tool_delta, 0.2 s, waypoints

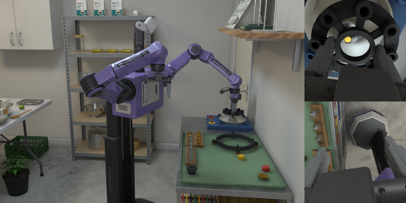R 25 346 1433, 0 100 0, -100 0 -9, 94. L 555 593 2031, 0 100 0, -14 0 -99, 66. Base. Camera 705, 0 25 97, 100 0 0

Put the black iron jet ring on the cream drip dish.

R501502500500500500500 L500485500500500500490 B500500500
